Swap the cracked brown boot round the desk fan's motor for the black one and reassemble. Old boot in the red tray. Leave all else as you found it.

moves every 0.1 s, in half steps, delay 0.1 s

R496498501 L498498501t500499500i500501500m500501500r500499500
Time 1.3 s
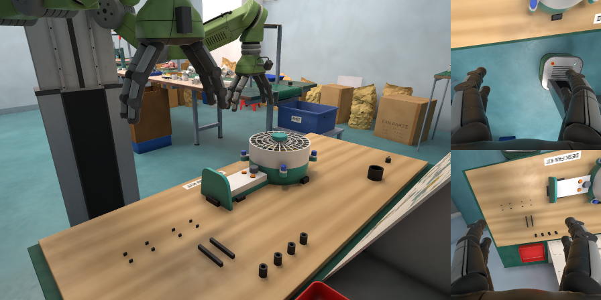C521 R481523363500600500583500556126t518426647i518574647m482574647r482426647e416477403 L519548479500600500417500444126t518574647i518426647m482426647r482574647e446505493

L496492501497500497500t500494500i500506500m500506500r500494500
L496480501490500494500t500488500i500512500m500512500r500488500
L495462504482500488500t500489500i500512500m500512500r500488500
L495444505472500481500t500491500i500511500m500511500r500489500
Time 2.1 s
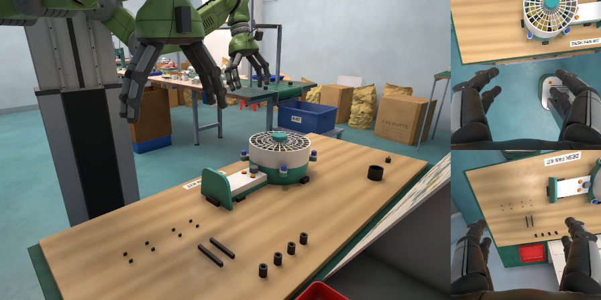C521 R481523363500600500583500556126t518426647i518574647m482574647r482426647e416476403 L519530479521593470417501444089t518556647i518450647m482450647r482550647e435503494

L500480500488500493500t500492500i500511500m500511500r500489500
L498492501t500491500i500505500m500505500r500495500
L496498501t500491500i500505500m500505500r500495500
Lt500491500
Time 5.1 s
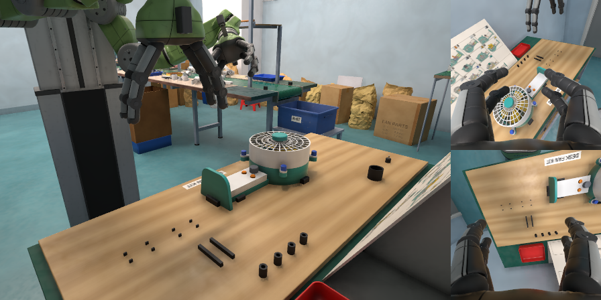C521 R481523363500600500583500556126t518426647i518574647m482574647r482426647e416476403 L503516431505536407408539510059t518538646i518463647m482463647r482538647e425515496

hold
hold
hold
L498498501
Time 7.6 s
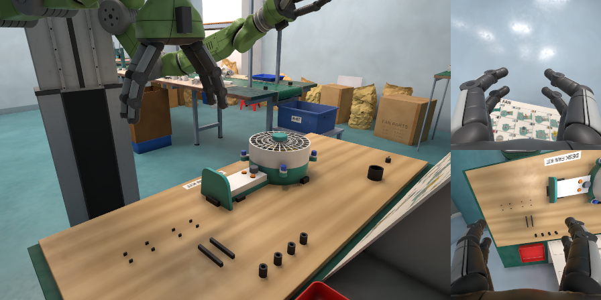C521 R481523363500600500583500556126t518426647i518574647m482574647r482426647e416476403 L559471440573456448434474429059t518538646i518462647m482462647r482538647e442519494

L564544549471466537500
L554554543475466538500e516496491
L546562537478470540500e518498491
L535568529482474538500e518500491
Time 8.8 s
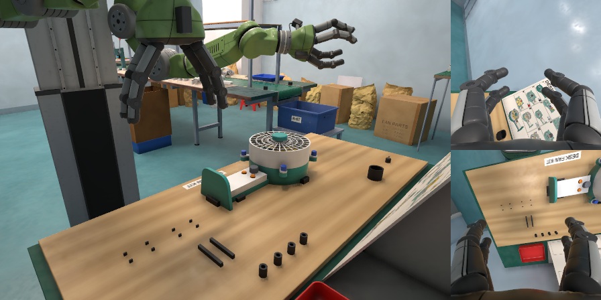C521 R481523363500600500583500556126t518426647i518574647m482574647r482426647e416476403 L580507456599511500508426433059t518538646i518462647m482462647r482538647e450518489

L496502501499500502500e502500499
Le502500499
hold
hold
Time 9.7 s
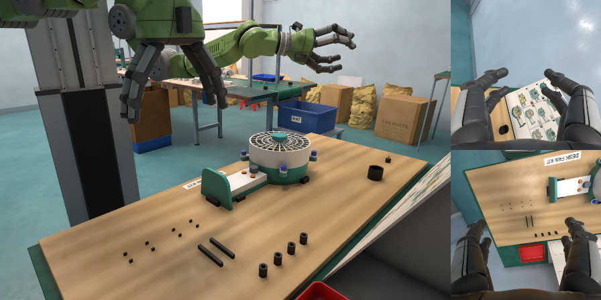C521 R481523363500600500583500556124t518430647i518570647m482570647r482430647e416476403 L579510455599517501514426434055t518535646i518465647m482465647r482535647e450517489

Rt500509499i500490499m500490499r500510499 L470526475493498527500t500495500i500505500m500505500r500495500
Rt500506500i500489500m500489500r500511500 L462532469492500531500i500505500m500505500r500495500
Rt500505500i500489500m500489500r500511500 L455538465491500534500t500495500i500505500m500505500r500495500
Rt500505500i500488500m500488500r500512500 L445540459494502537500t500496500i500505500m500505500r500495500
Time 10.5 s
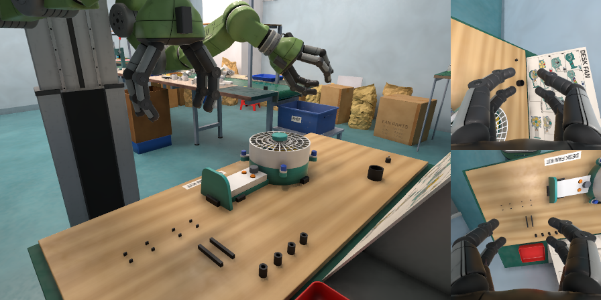C521 R481523363500600500583500556076t518451647i518542647m482542647r482458647e416476403 L557529438577564495549436442032t518524646i518476647m482476647r482524647e450512486

Rt500509500i500488500m500488500r500512500 L394544443493512548500t500496500i500505500m500505500r500495500
Rt500509500i500488500m500488500r500512500 L386544443493514550500t500496500i500505500m500505500r500495500
R496500501500502500500t500511500i500488500m500488500r500512500 L380540444495516549500t500496500i500505500m500505500r500495500
R490512501500512500500t500512500i500489500m500489500r500511500 L373536447495518549500t500496500i500505500m500505500r500495500
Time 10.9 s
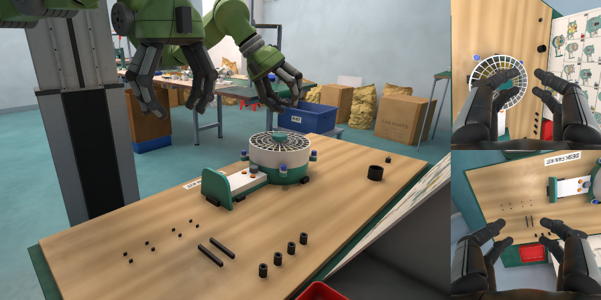C521 R481523363500600500583500556050t518462647i518528647m482528647r482472647e416476403 L533540425549586485564453439022t518519646i518482647m482482647r482518647e448509485

R480526502500524500500t500512500i500494500m500494500r500506500 L367532450495520549500t500496500i500505500m500505500r500495500
R464546506502540499500t500512500i500496500m500496500r500504500 L369524456495520549500t500496501i500505500m500505500r500495500
R451562510506554500500t500504499i500492498m500492498r500508498 L371518464497520547500t500496501i500505500m500505500r500495500
R438570517513558503500t500513495i500478491m500478491r500522491 L375510469496520545500t500495500m500503500
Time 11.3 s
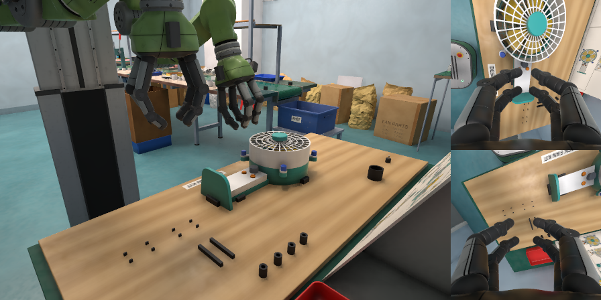C521 R476531363500600501594500534026t518477647i518519647m482519647r482481647e411487404 L504547414514597478567474430011t518514647i518488647m482488647r482512647e447508485

R432568523519556503500t500504500i500501500m500501500r500499500 L378506474495520543500t500496498i500506498m500506498r500494498
R430562526525550501500t500508499i500494498m500494498r500506498 L390500479496518538500t500498500i500501500m500501500r500499500
R433554527527544501500t500497502i500512504m500512504r500488504 L400496485497516534500t500499500
R448538523521532500500 L412494490499516532500
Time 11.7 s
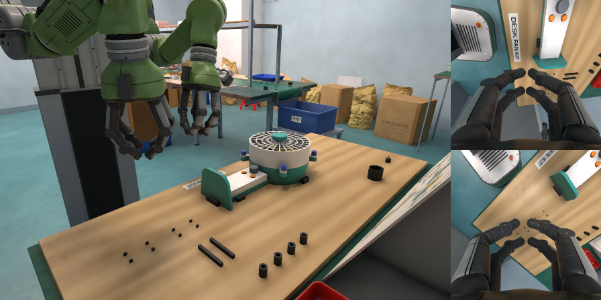C521 R461546369502599517600499494010t518485645i518511644m482511644r482489644e399500405 L477547408482595475562492422003t518510646i518492646m482492646r482508646e445507485

R465524516514520498500 L427492493497514526500m500499500
R481510507t500499501 L460494497498508515500i500499500r500501500
R495502504 L488498501500502506500e501494498
Le502494499
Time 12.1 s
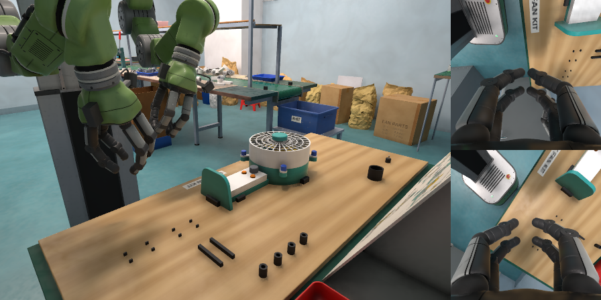C521 R455550371506597525598499481021t518481646i518518646m482519646r482481646e395503406 L464546407466591477556500417003t518510646i518490647m482490647r482510647e445507485

hold
hold
hold
R494498502
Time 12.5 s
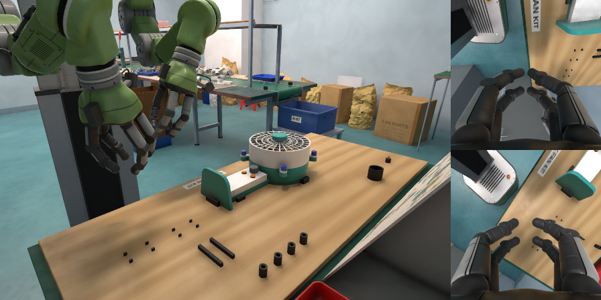C521 R455550372505597525598500481021t518481647i518519646m482519646r482481646e395503406 L464546407465591476556500417004t518510646i518490647m482490646r482510647e445507485

L501500502
hold
hold
hold
B502503501
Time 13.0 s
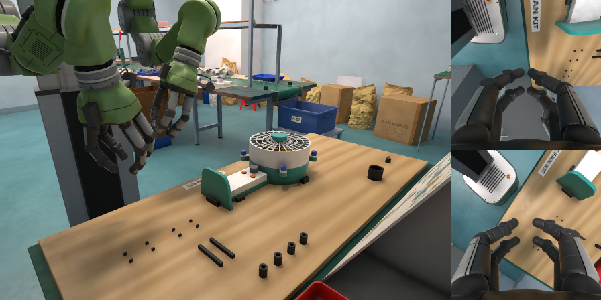C521 R455550372505597525598500481021t518481647i518519646m482519646r482481646e394503406 L465546407465591476556500417004t518510646i518490647m482490646r482510647e445507485

L498498501 B506511504
B512521508
R507500502501500502500 B518532512
B524542516
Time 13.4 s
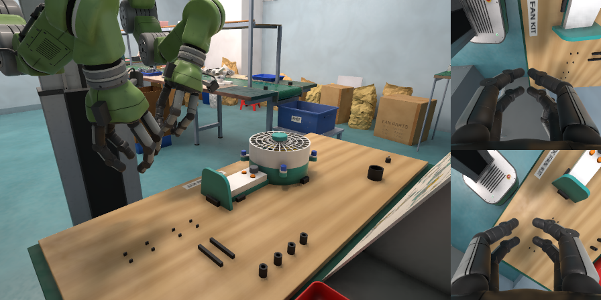C521 R463550373506597525598499483021t518481647i518519646m482519646r482481646e406503407 L472546408466591476557500418004t518510646i518490647m482490646r482510647e455507487

B528549518
B529552519
B529553520
B529552520
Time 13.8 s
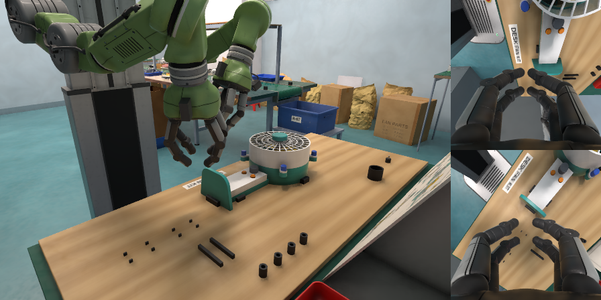C521 R496551380503597526599500488021t518481647i518519646m482519646r482481646e436503411 L503547416467591474562500422004t518510646i518490647m482490646r482510647e480507493

B527549518
B523542515
B519533512
B513523509
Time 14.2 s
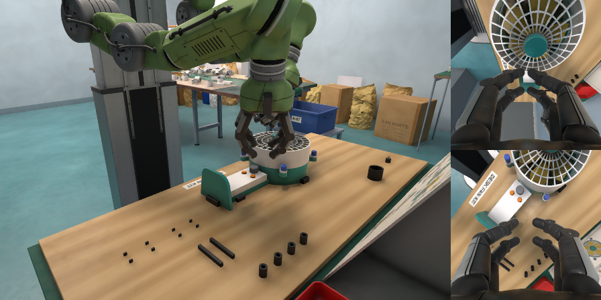C521 R524550388501597526600500494021t518481647i518519646m482519646r482481646e461503415 L529546425468591472566500425004t518510646i518490647m482490646r482510647e501507500

B507512505
hold
hold
R494498501
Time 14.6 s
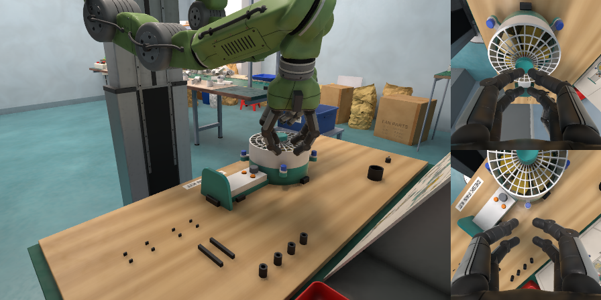C521 R530550390501597526600500495021t518481647i518519646m482519646r482481646e465503416 L535546427469591472567500426004t518510646i518490647m482490646r482510647e504507501

hold
hold
hold
hold
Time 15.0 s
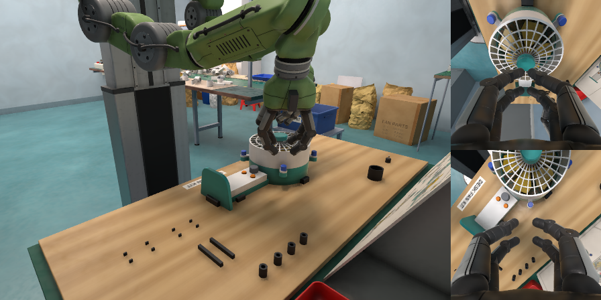C521 R530550390501597526600500495021t518481647i518519646m482519646r482481646e465503416 L535546426469591472567500426004t518510646i518490647m482490646r482510647e505507501

hold
hold
hold
E490500
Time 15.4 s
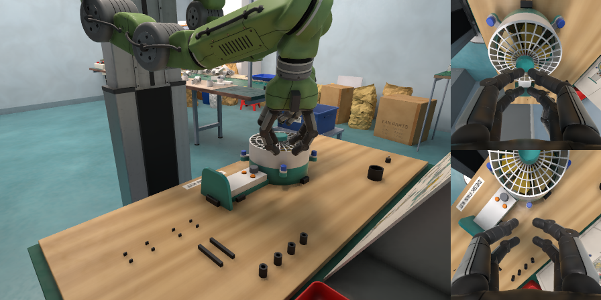C521 R530550390501597526600500495021t518481647i518519646m482519646r482481646e465503416 L535546426469591472567500426004t518510646i518490647m482490646r482510647e505507501

E466499
E433498
E403498
E385498
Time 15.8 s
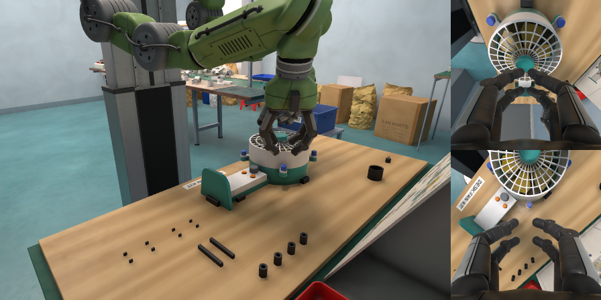C521 R530550390501597526600500495021t518481647i518519646m482519646r482481646e465503416 L535546426469591472567500426004t518510646i518490647m482490646r482510647e505507501

E386498
E405498
E438498
hold
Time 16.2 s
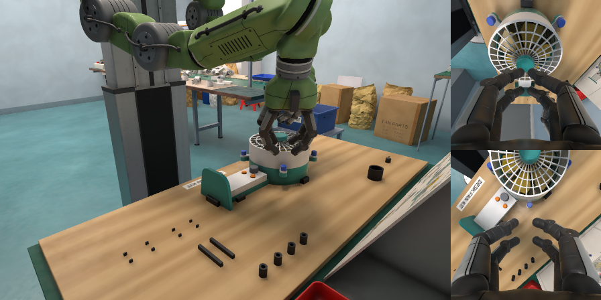C521 R530550390501597526600500495021t518481647i518519646m482519646r482481646e465503416 L535546426469591472567500426004t518510646i518490647m482490646r482510647e505507501

hold
hold
hold
hold
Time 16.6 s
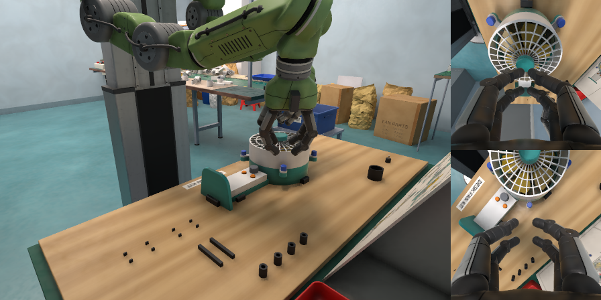C521 R530550390501597526600500495021t518481647i518519646m482519646r482481646e465503416 L535546426469591472567500426004t518510646i518490647m482490646r482510647e505507501

hold
R501508508 L496502499
R504520517 L491508498
R507534528 L490514496
R509544535 L490520496
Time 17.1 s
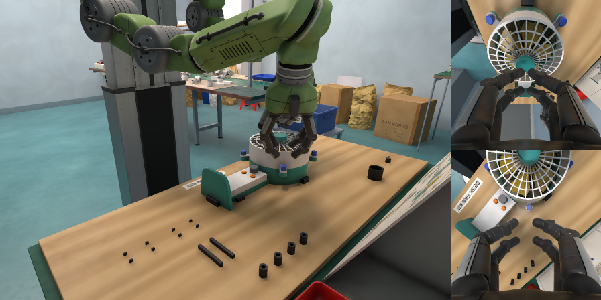C521 R531555393501597526600500495021t518481647i518519646m482519646r482481646e465506418 L534548426469591472567500426004t518510646i518490647m482490646r482510647e504508501

R508546531 L493520499
R504540522 L496516499
R502528513 L497512500
R500518506 L497508500
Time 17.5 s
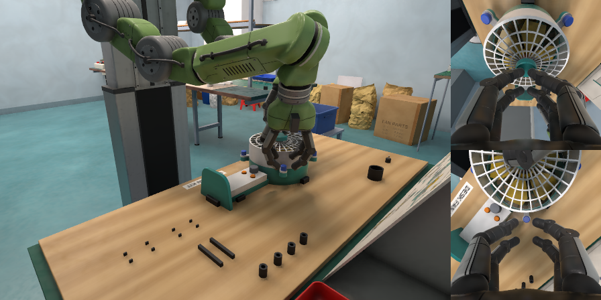C521 R533564398501597526600500495021t518481647i518519646m482519646r482481646e465510420 L533552425469591472567500426003t518510646i518490646m482490646r482510647e504509501

R499510502 L499508502
R499506502
L499508502
R500502500 Lt500501501
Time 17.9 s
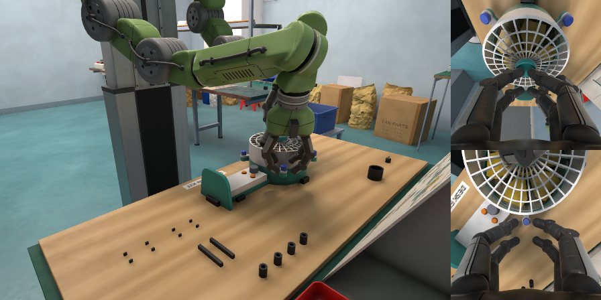C521 R533565399501597526600500495021t518481647i518519646m482519646r482481646e465510421 L533552425469591472567500426003t518509646i518490646m482490646r482510647e504509501

hold
Li500500501
hold
hold
Lt500502501
L499510502
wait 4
R500500500 Lt501503501
hold
R500500500
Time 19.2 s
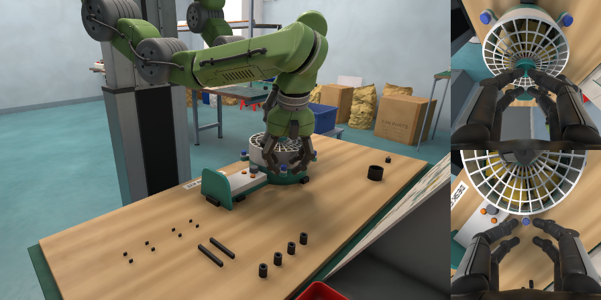C521 R533566399501597526600500495021t518481647i518519646m482519646r482481646e465510420 L533552425469591472567500426003t518510646i518490646m482490646r482510647e504509501

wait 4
Lt500503501i500499501
hold
Lt500504501
R500502500
R500504500 Li500499502
R500508500
R500514500
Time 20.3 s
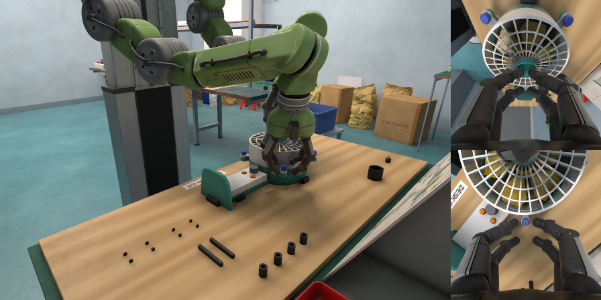C521 R533567399501597526600500495021t518481647i518519646m482519646r482481646e465511420 L533552425469591472567500426005t518511646i518490647m482490646r482510647e504509501

R500514500t500505500i500496500m500495500r500505500
R499512502 Lt501501501
R500506500t500505500i500496500m500495500r500505500
R500502500t500505500i500496500m500495500r500505500
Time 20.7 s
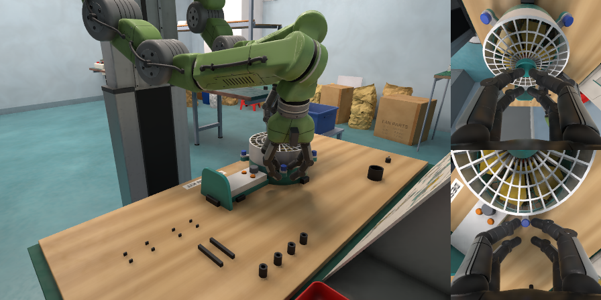C521 R533570399501597526600500495013t518486647i518515646m482515647r482485647e465511420 L533552425469591472567500426005t518511647i518490647m482490646r482510647e504509501

Rt500501500i500496500m500495500r500505500 Lt501501501i500498501
Ri500496500m500495500r500505500 Lt500500501
Ri500501500m500495500r500505500
Ri500501500m500495500r500505500
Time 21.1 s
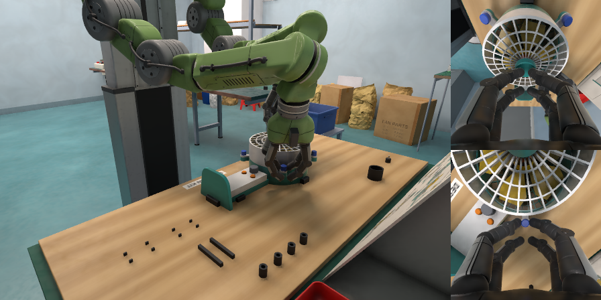C521 R533570399501597526600500495011t518486647i518513647m482509647r482491647e465511420 L533552425469591472567499426005t518510647i518489647m482490646r482510647e504509501

Rm500495500r500505500
Rt500511495i500485494m500487493r500513493
Rt500522489i500470484m500473483r500527483
Rt500530482i500460473m500463471r500537471 Li500500501
Rm500464473r500536473
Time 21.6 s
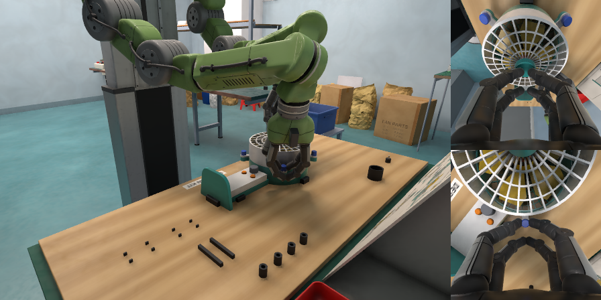C521 R533570399501597526600500495006t518488646i518511646m482505645r482495645e465511420 L533552425469591472567499426005t518510647i518489647m482490646r482510647e504509501

R498496499 Lt500501500
R498490499
R500484500
R500478500
R500472500 Li500500501
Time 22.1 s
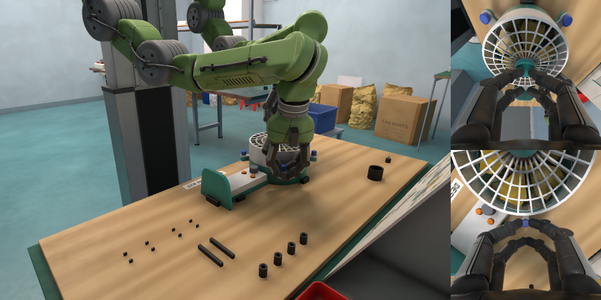C521 R533569399501597525600500495006t518489646i518511646m482505645r482495645e465511421 L533552425469591472567500426005t518510647i518490647m482490646r482510647e504509501

R497476500 Li500500501
R497488500 Li500499500
R500494500 Li500499500
R500496500
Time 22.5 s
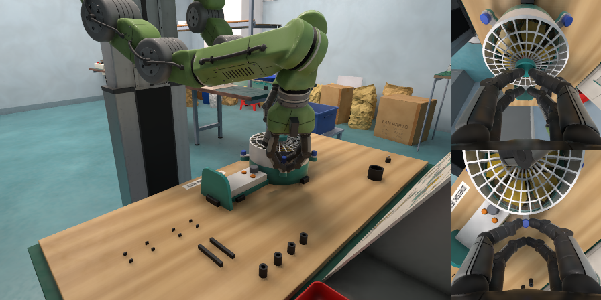C521 R533564399502597526600500495006t518489646i518511646m482505645r482495645e465510420 L533552425469591472567500426005t518511647i518490647m482490646r482510647e504509501

hold
R497498500
Li500501501
R499498502 Lt501500500
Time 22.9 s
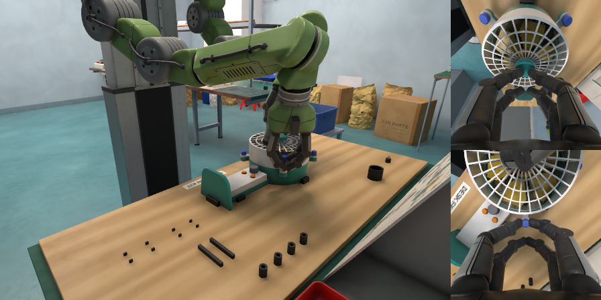C521 R533564399501597526600500495006t518489646i518511646m482505645r482495645e465510420 L533552425469591472567499426005t518510647i518489646m482490646r482510647e504509501

hold
hold
R495494488500498500500
R491488474500494500500t500525486i500464477m500467477r500533477
R490486460500478500500t500523487i500466479m500470479r500530479
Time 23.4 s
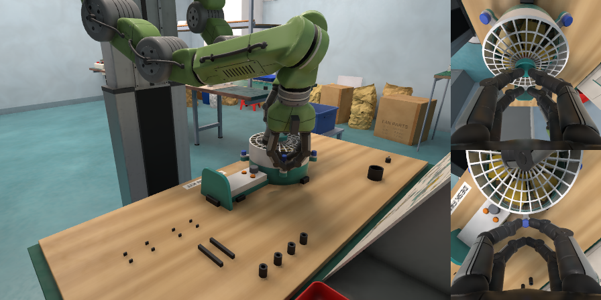C521 R532563397501597526600500496006t518489646i518511646m482505645r482495645e465509419 L533552425469591472567500426004t519510646i518490647m482490646r482510647e504509501

R490488451500458500500t500522489i500467481m500471481r500529481
R490494451500436500500t500521489i500469482m500472482r500528482 Lt500499500
R493500457500420500500t500521490m500473483r500527483
R492504461500412500500i500470483
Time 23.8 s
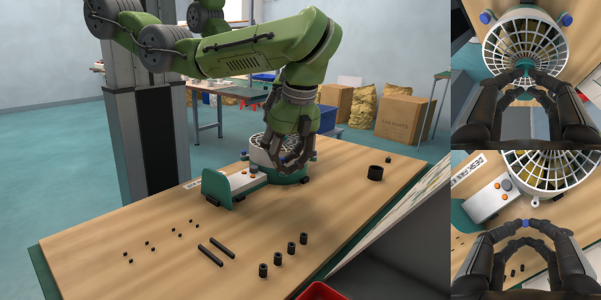C521 R530561387491597525594500534007t518489646i518511646m482505645r482495645e472500412 L533552425469591472567500426004t519510646i518490647m482490646r482510647e504509501

R491504465498410499500t500520490m500474484r500526484
R489504467498410499500i500471484
R488504468497408500500m500475484r500525484
R485504471499408502500 Lt499500500
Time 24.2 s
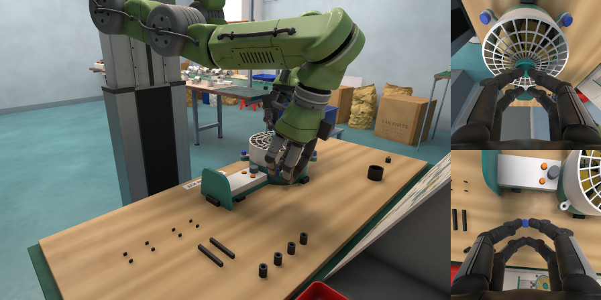C521 R528562378478597514552499586007t518488646i518511646m482505645r482495645e477494411 L533552425469591472567500426004t519510646i518490647m482490646r482510647e504509501

R481504473500410500500m500475485r500525485e494490510 Le499506502
R478504473500410500500 Lt500501500
R474506472498410499500
R473506471498410499500 Lt500501501
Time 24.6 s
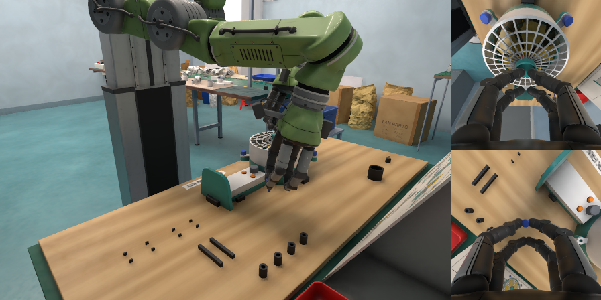C521 R524563371474597497485499599007t518488646i518511646m482505645r482495645e473494414 L533552425469591472567500426003t518510646i518491646m482490646r482510647e504509501

R470504471500410500500
R468506469500410500500 Li500499501
R467506465500410500500
R468510461499412502500
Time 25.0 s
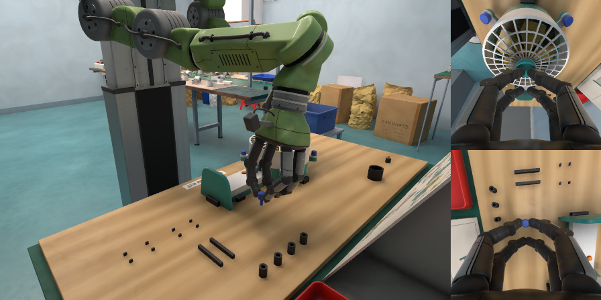C521 R517565364483597481425500566007t518488646i518511646m482505645r482495645e462499418 L533552425469591472567500426003t518509647i518490646m482490646r482510647e504509501

R470514455499414502500 Lt501502501
R478520449500422500500 Li500499501
R488524447498436499500
R494520458498454499500
